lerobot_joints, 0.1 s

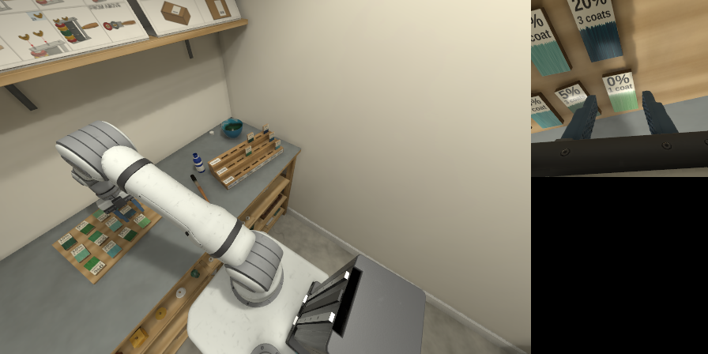R joints -9 52 80 4 63 -168, 635 106 900, -26 2 -97, -8 -100 0, 53. Torso joints 547. Base. Camera -32 87 1574, 37 -53 -76, -82 -57 0
{"j1.pos": -9.2, "j2.pos": 51.8, "j3.pos": 79.8, "j4.pos": 3.7, "j5.pos": 62.8, "j6.pos": -168.0, "grip.pos": 48, "t1.pos": 546.6, "forward.pos": 0.0, "left.pos": 0.0, "turn_left.pos": 0.0}

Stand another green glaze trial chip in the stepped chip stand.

{"j1.pos": -9.1, "j2.pos": 52.1, "j3.pos": 80.0, "j4.pos": 3.9, "j5.pos": 62.3, "j6.pos": -167.9, "grip.pos": 48, "t1.pos": 546.6, "forward.pos": 0.0, "left.pos": 0.0, "turn_left.pos": 0.0}
